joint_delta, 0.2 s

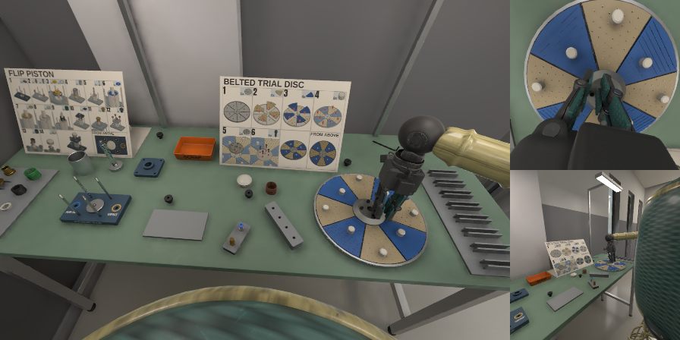R joints 90 56 86 120 -80 -93 -119, 583 -217 57, -22 -1 -97, -6 100 0, 16. Torso joints 612. Base. Head 17 47. Camera 127 22 611, 66 20 -73, 29 -96 0

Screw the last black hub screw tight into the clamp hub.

R502486497506464460250500 E500500
